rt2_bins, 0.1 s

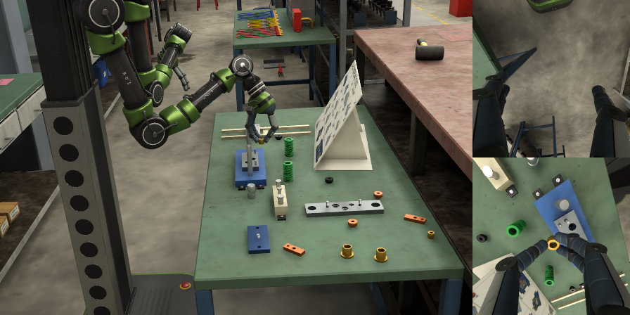R 500 -63 139, -3 -1 -100, -91 41 3, 11, tips 0 -14 145, 12 14 146, -12 15 146. L 119 546 147, -1 5 -100, -95 30 2, 126, tips 0 75 145, 12 -74 147, -12 -74 147. Base. Camera 508 -1707 822, -5 91 -41, 100 3 -6

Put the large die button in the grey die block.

0 119 131 115 129 128 138 255 128 128 128 128 128 128 128 128 128 128 128 128 128 128 128 0 128 128 128 128 128 128 128 128 128 128 128 128
